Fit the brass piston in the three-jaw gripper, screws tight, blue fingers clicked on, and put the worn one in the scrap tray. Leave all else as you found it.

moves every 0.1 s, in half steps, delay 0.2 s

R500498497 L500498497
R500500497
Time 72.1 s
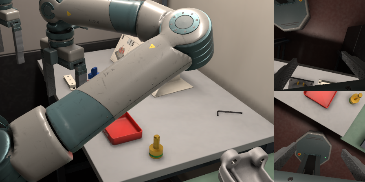C529 R452629470500600500571500430128e523565425 L389632553500600500429500570128e306549543

hold
Re502498503 Le504494505
Re504494505 Le505488506
Re505492506 L499500496e506484508
Re505492506 Le507482510
Re506490508 Le507480512
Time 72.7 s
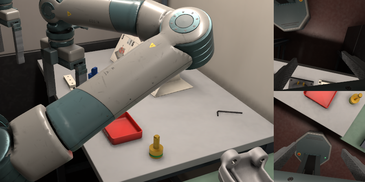C529 R452630470500600500571500430128e524564426 L389632553500600500429500570128e306547543

Re507488510 Le508478514
Re507488510 Le508474514
Re507486510 Le511472515
Re508484511 Le512468516
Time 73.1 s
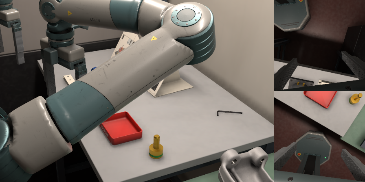C529 R452630470500600500571500430128e524561427 L389632553500600500429500570128e307544545

R499500496e508484514 Le513466518
Re508484514 Le513464518
Re507484512 Le514466519
Re507484512 Le514466519
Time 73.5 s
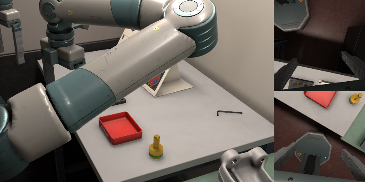C529 R452630470500600500571500430128e526558430 L389632553500600500429500570128e308538548

Re507484512 L500498497e516466518
R500500497e507486512 Le516466518
Re507486512 Le519466519
Re507486512 Le519466519
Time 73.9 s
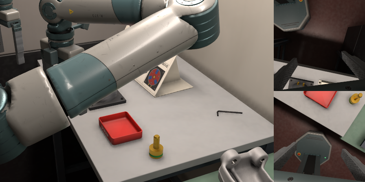C529 R452630470500600500571500430128e527555432 L389632553500600500429500570128e311532551

Re505486511 Le519466519
Re505488511 Le519468519
Re505488511 Le519468519
Re504488509 Le521468519
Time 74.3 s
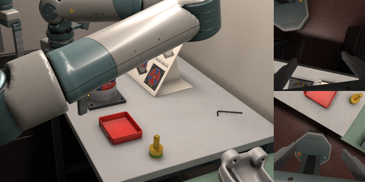C529 R452630470500600500571500430128e527552434 L389632553500600500429500570128e313525554

Re504490509 Le521468519
Re504490509 L500496497e521470519
Re503490508 Le521470519
Re502490506 Le520474517
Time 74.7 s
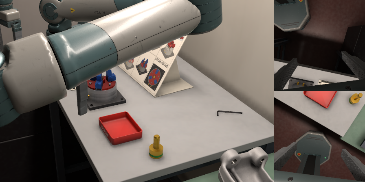C529 R452630470500600500571500430128e528550436 L389632553500600500429500570128e317520557

R499496496e502494506 Le517480513
Re502496503 Le513486511
Re501496502 Le510490507
Re501496502 Le509492506
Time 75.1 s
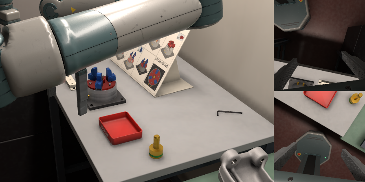C529 R452630470500600500571500430128e528548437 L389632553500600500429500570128e319516559

hold
hold
hold
hold
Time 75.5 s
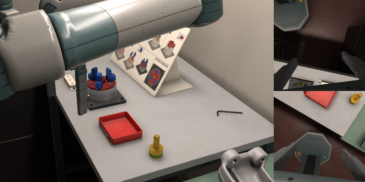C529 R452630470500600500571500430128e528548438 L389632553500600500429500570128e320515560

L499496498
L497494500
L495494504502498499500
L493494510
L489492515504496499500
L485490521504494499500
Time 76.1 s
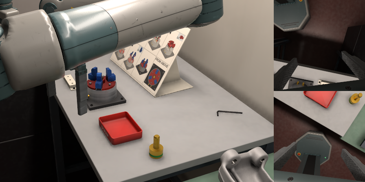C529 R452630470500600500571500430128e528548438 L389631554500600500428500570128e318515559

L482490526504492499500
L478488531504492499500e474500492
L474488536506492498500e470500490
L471488538506490498500
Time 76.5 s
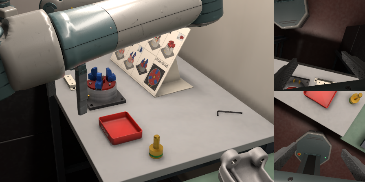C529 R452630470500600500571500430128e528548437 L386630558501600502426499567128e313516558

L467488539506488498500
L463488541506488498500
L460490544506488498500
L457492543505488496500
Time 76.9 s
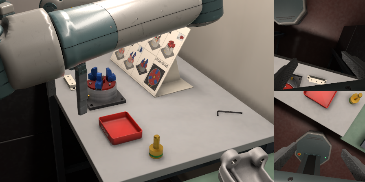C529 R452630470500600500571500430128e528547438 L381629565502600505422499562128e305518555

L456494542505486496500
L455496540503486498500
L455500537503486498500
L455504537502488496500
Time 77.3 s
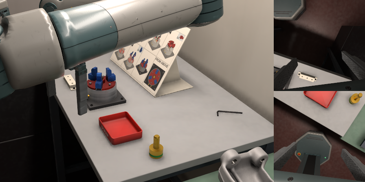C529 R452630470500600500571500430128e528547437 L373628574504600508417499556128e294523551

L458510533502488496500e455548486
L460514529499488496500e456556487
L463520524498490497500e461562491
L469524522496492495500e468570494
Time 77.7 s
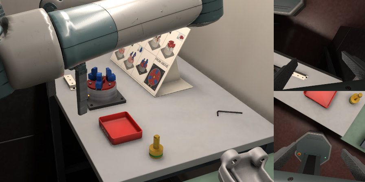C529 R452629470500600500571500430128e528547437 L366629581507599509413501549128e285531548

L477530519496494495500e472572496
L483534515495494494500e475578496
L493538510494496495500e485586503
L500540507494500495500e492588506
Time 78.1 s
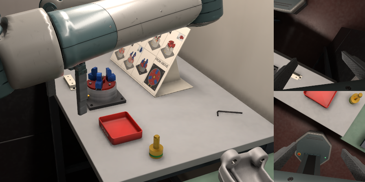C529 R452630470500600500571500430128e528548437 L361633585509599507411505545128e281539547

L510542507494502495500e501590512
L520542503494504495500e509588516
L530540503492506496500e516590518
L537540500493508497500e524584522
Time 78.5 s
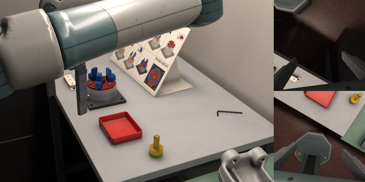C529 R452629470500600500571500430128e528547437 L361642587513599502411511544128e278556547

L544536500493510497500e536580526
L552534500495512496500e543570528
L560530498495514496500e550566531
L562526500496516498500e555558532
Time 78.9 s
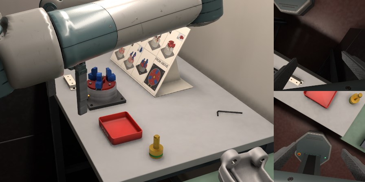C529 R452630470500600500571500430128e528547437 L367649588515599497413515548128e284570551

L566520499497516500500e562552534
L567516501498518501500e565542535
L569510499500518503500e567534535
L569504499501520502500e569528534
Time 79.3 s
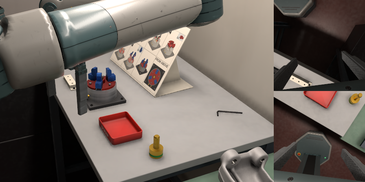C529 R452629470500600500571500430128e528547437 L379654588516598492419518555128e293579557

L568498502502520503500e572520534
L567494503502520503500e571512533
L565490505504518505500e572506531
L561486503504518505500e571500530
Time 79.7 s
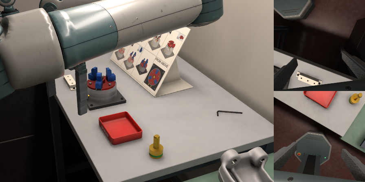C529 R452630470500600500571500430128e528547437 L390655589514599490425517564128e302582561

L558482505506518505500e566496526
L554480506506518505500e565492525
L549478506506516505500e564488523
L545478507506514505500e560486521
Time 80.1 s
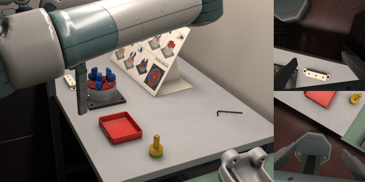C529 R452630470500600500571500430128e528547438 L402653590509599491433512574128e317582568

L540476508506514505500e555486517
L537476507506512505500e551484515
L534476505506512505500e547484513
L528478504506510505500e543486511
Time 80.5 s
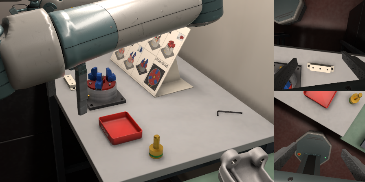C529 R452629470500600500571500430128e528547438 L410650592505600494440508580128e326579571

L525480504508508504500e537484510
L520482503505506504500e530486508
L515484504505506504500e527486507
L511488502
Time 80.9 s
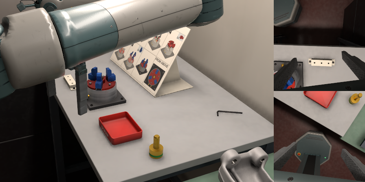C529 R452630470500600500571500430128e528547438 L415646593502600498445503583128e332576573

L510490500503504500500
hold
hold
hold
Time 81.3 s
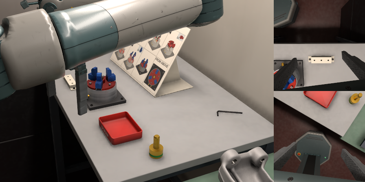C529 R452630470500600500571500430128e528547438 L417645594500600499447501585128e334575573

hold
hold
L499496496
L498494494
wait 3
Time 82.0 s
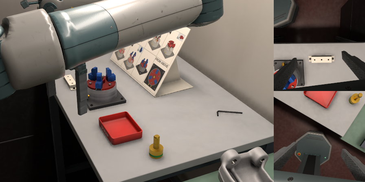C529 R452629470500600500571500430128e528547438 L417644594500600500447500585128e334574573

hold
B504505497
B513514491
R500500503 B523524485
B531533480
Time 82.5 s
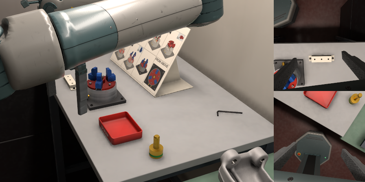C529 R452629471500600500570500429128e528547439 L419643596501600500448500586128e336574577

B537540476
B540543473
B541543473
B539540474
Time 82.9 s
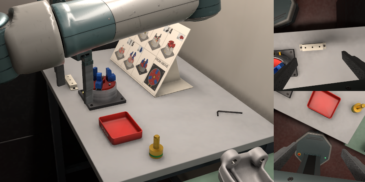C529 R456630491500600500565500424128e529548451 L432645617500600500455501589128e347574602

B534536477
L501494492501500502500 B527529482
B518519488
B508509494
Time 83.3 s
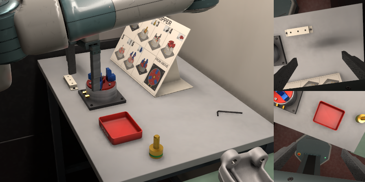C529 R460630507500600500560500420128e531547463 L445644635500600499461501592128e359574626

hold
hold
hold
hold
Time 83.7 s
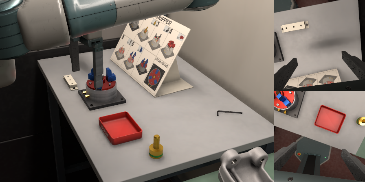C529 R461629508500600500559500419128e531547464 L447644636500600500462500592128e362574630

hold
hold
hold
hold
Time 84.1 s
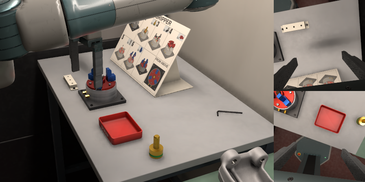C529 R461630509500600500559500419128e531547464 L447644637500600500462500592128e362574629

hold
hold
hold
R501504512500494500484 L500510500500500500460
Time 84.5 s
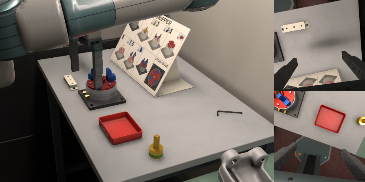C529 R461629508500600500559500419128e531547464 L447644636500600500462500592128e362574629

R502508526500488500468 L501520502500500500460
R503516552500476500500 L502526503500500500460
R507522574500466500484 L502526503500500500460
R509528595500458500500 L501518502502500499460
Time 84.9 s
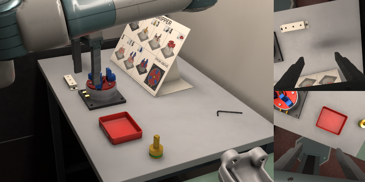C529 R461631513500600500564500424096e530549467 L447647637500600500462500592086e362576629

R509532605502454499484 L502508499502500499467
R509534607503452500500 L500500497
R507534609503450500484
R510532609503450500500e463526564
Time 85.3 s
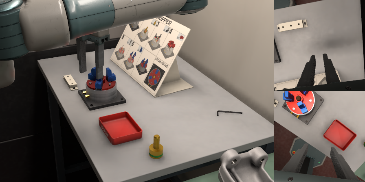C529 R463637531500600499583499444064e526554477 L447650638500600500462500592022e362577629

R510532609503450500494e461524563
R510530606504454499500
R509528597504456499500
R506522577503466498500
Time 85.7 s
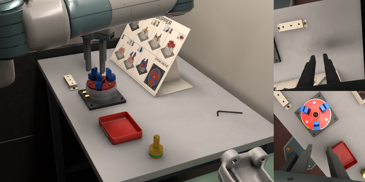C529 R464642549499600499595500468042e521557486 L447650638500600500462500592022e362577629

R504516554502476499500
R503506528
R501500509503494500500
hold
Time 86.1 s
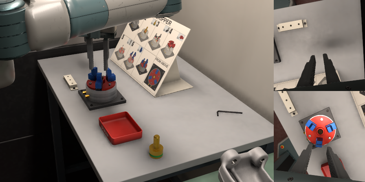C529 R466646563500600499599500488042e514561495 L447650638500600500462500592022e362577629

hold
hold
hold
hold
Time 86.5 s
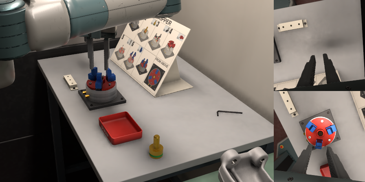C529 R466646563499600500599501489042e514562495 L447650638500600500462500592022e362577629

R499498496
R498498494
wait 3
R499514496
R499534496
